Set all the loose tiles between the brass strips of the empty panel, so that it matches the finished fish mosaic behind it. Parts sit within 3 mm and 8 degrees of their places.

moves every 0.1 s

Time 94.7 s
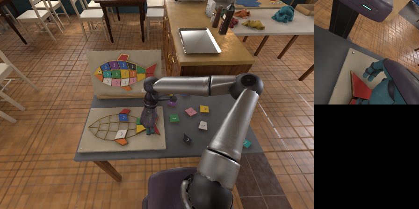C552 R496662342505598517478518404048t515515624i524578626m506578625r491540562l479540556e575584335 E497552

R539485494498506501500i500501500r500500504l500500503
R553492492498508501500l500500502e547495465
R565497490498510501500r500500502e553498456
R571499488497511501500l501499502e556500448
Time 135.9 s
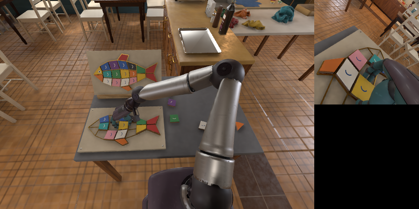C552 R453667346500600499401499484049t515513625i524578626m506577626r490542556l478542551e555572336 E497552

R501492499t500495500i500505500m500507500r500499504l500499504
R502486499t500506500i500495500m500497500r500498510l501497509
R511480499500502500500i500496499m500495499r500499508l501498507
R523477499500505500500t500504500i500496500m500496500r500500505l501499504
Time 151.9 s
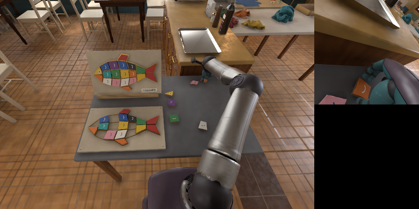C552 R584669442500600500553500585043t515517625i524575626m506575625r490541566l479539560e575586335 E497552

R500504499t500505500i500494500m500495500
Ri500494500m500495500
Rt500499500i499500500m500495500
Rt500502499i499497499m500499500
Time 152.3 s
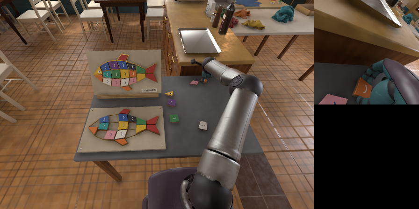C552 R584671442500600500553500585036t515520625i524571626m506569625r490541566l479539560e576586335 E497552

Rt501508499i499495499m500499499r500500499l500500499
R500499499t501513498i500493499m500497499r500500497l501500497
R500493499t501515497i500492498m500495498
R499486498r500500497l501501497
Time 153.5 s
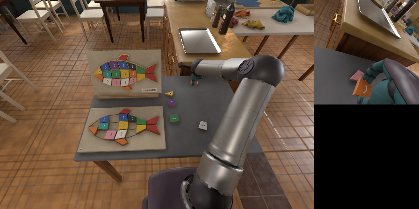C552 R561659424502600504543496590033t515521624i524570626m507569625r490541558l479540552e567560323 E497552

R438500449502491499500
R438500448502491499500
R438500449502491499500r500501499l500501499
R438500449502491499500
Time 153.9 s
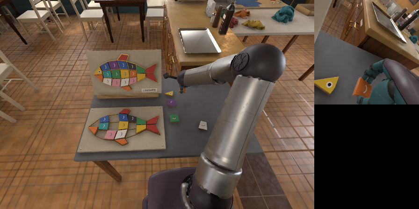C552 R537659404503600508531492595033t515521624i524570626m507569625r490542556l478541551e556549316 E497552

R438500449503491499500
R439500449503491499500e479486487
R439499449503491499500e481489489
R439499449502491499500
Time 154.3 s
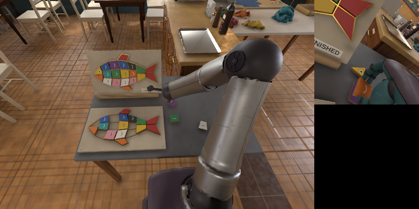C552 R516659387504599512521488597033t515521624i524570626m507569625r490543556l478542551e548543311 E497552

R439500449502491500500
R439500449502491500500
R439500449503491500500
R439499449503491499500
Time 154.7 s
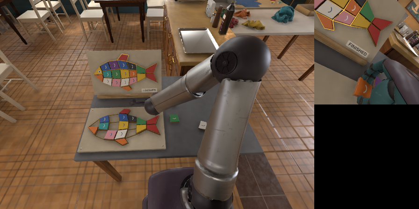C552 R498659372503599515512485598033t515521624i524570626m507569625r490543556l478542551e540541308 E497552

R439500449503491499500
R440500450502491500500e471505507
R444500452502492500500e471507508
R450500457502493500500
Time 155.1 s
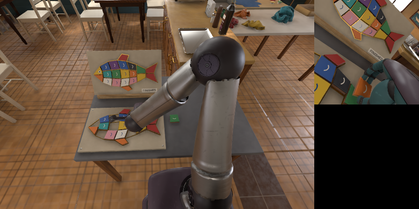C552 R477659356502598518501482598033t515521624i524570626m507569625r490543556l478542551e530542310 E497552

R461505466502494500500
R473510476
R486510487
R494505494500499500500
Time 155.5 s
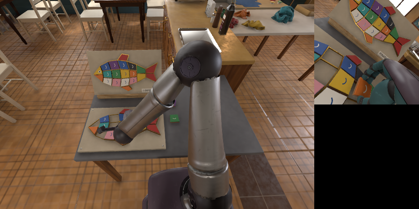C552 R465662346501598520496480598033t515521624i524570626m507569625r490543556l478542551e522546313 E497552

hold
R501499499
hold
Rt503514497m499494498
hold
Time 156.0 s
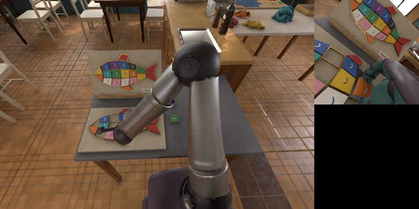C552 R465662346501598520496480598033t515521624i524570626m507569625r490543556l478542551e521546314 E497552

R502499499
R503499499
hold
hold
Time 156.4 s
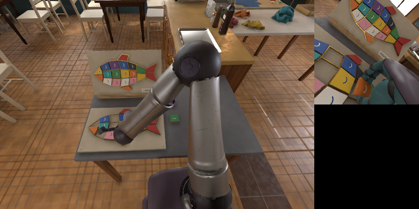C552 R466662346501598520496480598033t516521624i524570626m506569625r490543556l478542551e522546314 E497552

hold
R501504501500501501500
R501508502
R501511502
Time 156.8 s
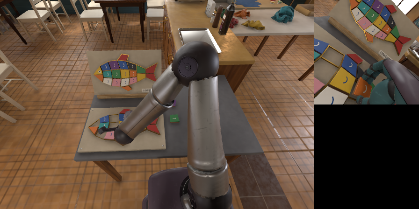C552 R466664347501598520496480598033t516521624i524570626m506569625r490543556l478542551e521547315 E497552

R501510500t500511498i499494499m500496499
R501507499t500504500i500498500m500499500
R501504499t500499500i500501500m500501500
Rt500497500i500503500m500503500
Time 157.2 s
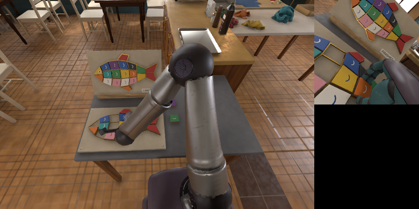C552 R466666347501598520496480598036t516519625i524572626m506570625r490543556l478542551e520549317 E497552

R501498499t500495500i500505500m500505500
R501493499i500506500m500506500r500498504l500499503
R502486499500501500500i500505500m500506500r500499504
R508481501499506500500t500493500i500508500m500510500r500498507l501498506
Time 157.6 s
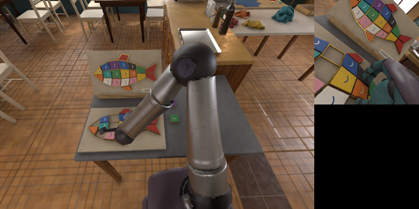C552 R466664347501598520497480598048t515515625i524578626m506577625r490541559l478540553e521548316 E497552

R516480503498512500500r500499505l501499503
R528485506497521501500r500500504
R538492509497528501500r500500502l500500502
R547497511496534502500r500500502
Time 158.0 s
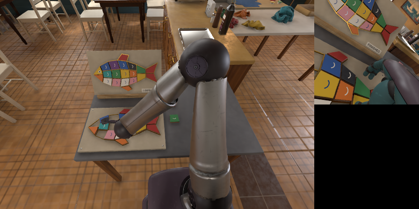C552 R475659349504599516522483596060t515509625i524584626m506584625r490540564l478539557e524544311 E497552

R552499513496538502500r500500502
R555499513495540502500l500500502e516501504
R555499513495541503500
R555499512496541503500
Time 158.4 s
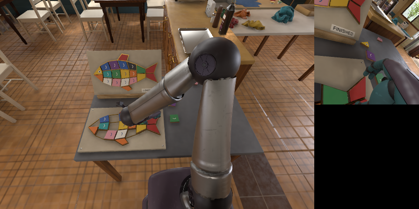C552 R494659353506600508564490576060t515509625i524584626m506584625r490541566l478539559e530543312 E497552

R556499512497541504500
R556499512497540504500l501500500
R556500513498540504500
R552506512498538504500
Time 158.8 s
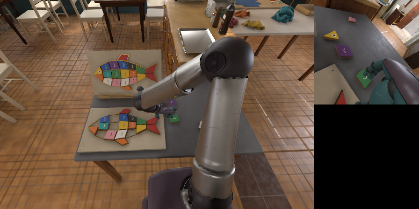C552 R512659358504600502592496538060t515509625i524584626m506584625r490541566l479539559e536544313 E497552

R547513510499534504500
R537518507499526503500
R526517505500518502500
R515512502500510501500
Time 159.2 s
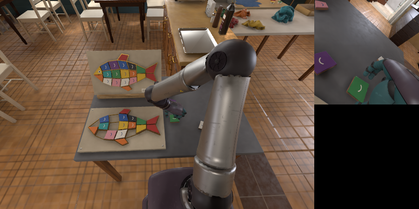C552 R524664360500600500599500510060t515509625i524584626m506584625r490541566l479539559e541547317 E497552

hold
hold
hold
R500508499
R500515499t500505500i499496500m500495500
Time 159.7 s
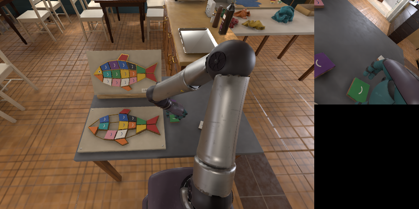C552 R525666361500600500600500507060t515509625i524584626m506584625r490541566l479539559e542548318 E497552

R500517499
R500511499i500496500m500495500
Rt499504500i500495500m500495500
Rt499504500i500495500m500495500
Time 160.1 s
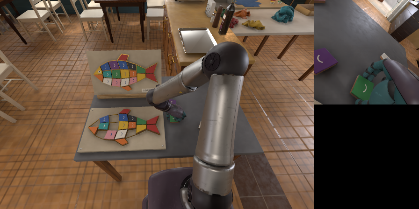C552 R525671360500600500600500507050t516514625i524579626m506579625r490541566l479539559e541551321 E497552

Rt500504500i500494500m500501500
Rt500499500i500493500m500501500
Rt500504499i500497499m500497499
R500499499t501510499i499496499m500494499r500500497l500500498
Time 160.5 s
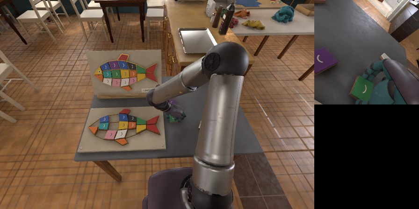C552 R525671360500600500600500507048t515514625i524574626m506578625r490541566l479539559e541551321 E497552

R500493499t501516498i499495499m500493499
R499487499500499501500i499494499r500500497l501500497
R491479498500494501500i499492499m500493499r500500497
R479476495500488501500r500500497l501500498
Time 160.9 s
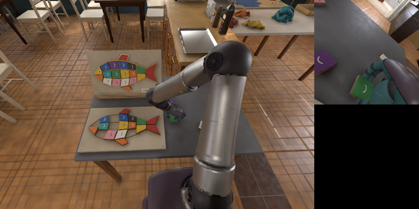C552 R524668360499600500600501508045t515516624i524575626m506576625r490540562l479539556e541549319 E497552

R461474492499479502500r500500497l500500498
R446475490499472502500
R434482489499465503500r500501497l500500498
R427491488499462503500
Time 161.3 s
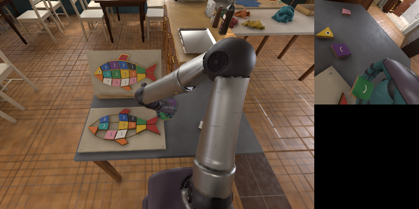C552 R508660358497600499593503537045t515516625i523575626m506576625r490540559l479539554e538544314 E497552

R425497487498460504500r500501497l500501498
R424499487498459504500
R423499487497459503500
R423499487497459503500r499501499l500501499
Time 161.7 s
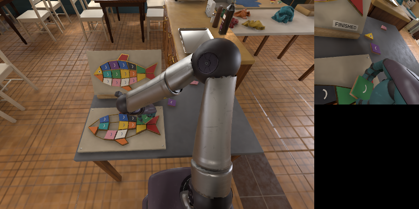C552 R482659353496600494565507576045t515516625i523575626m506576625r490541557l479540552e531546315 E497552

R423499487497460502500
R424499487497460502500
R428499488497462502500
R435500489497466502500
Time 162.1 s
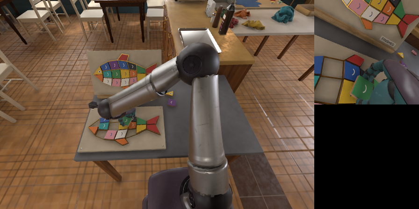C552 R458659349498599489528511595045t515516625i523575626m506576625r490542556l478541551e523551320 E497552

R450505492498473502500
R465510494499481501500
R482510496
R493505498500496501500
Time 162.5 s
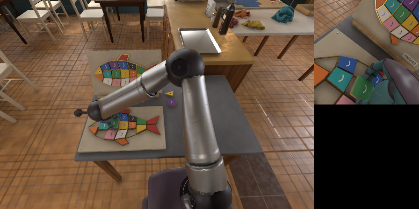C552 R441662346501599486497514599045t515516625i523575626m506576625r490542556l478541551e518557324 E497552

hold
hold
hold
R501503500500500499500
